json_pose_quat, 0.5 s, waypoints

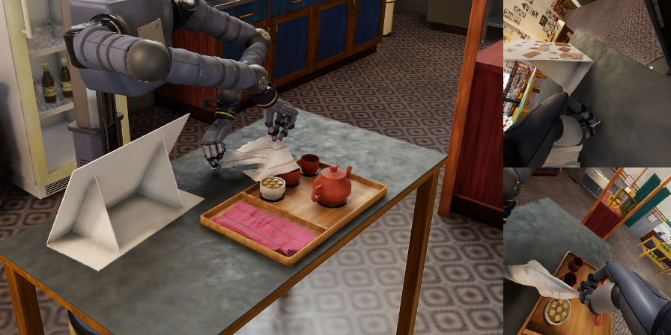R 518 -29 990, 0 0 -100, 38 93 0, 0, tips 17 41 123, 27 51 126, 6 53 123, -10 43 56, -22 42 51. L 294 44 824, 25 -7 -97, 28 96 0, 0, tips 15 -38 125, 25 -52 126, 6 -51 127, -10 -40 66, -22 -39 59. Base. Camera 1073 -1495 1710, -35 81 -46, 92 40 0
{"right": {"position": [0.518, -0.029, 0.990], "rotation": [0.002, -0.193, -0.981, 0.001], "gripper": 0.000, "thumb": [0.017, 0.041, 0.123], "index": [0.027, 0.051, 0.126], "middle": [0.006, 0.053, 0.123], "ring": [-0.010, 0.043, 0.056], "little": [-0.022, 0.042, 0.051]}, "left": {"position": [0.294, 0.044, 0.824], "rotation": [0.129, 0.142, 0.981, -0.019], "gripper": 0.000, "thumb": [0.015, -0.038, 0.125], "index": [0.025, -0.052, 0.126], "middle": [0.006, -0.051, 0.127], "ring": [-0.010, -0.040, 0.066], "little": [-0.022, -0.039, 0.059]}, "base": [0.000, 0.000, 0.000]}

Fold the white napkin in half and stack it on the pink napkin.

{"right": {"position": [0.521, -0.029, 0.991], "rotation": [0.000, -0.194, -0.981, 0.000], "thumb": [0.017, 0.055, 0.118], "index": [0.020, 0.039, 0.122], "middle": [0.006, 0.049, 0.122], "ring": [-0.011, 0.042, 0.056], "little": [-0.021, 0.041, 0.051]}, "left": {"position": [0.294, 0.047, 0.835], "thumb": [0.017, -0.060, 0.116], "index": [0.021, -0.039, 0.121], "middle": [0.005, -0.039, 0.120], "ring": [-0.010, -0.040, 0.062], "little": [-0.020, -0.040, 0.056]}}
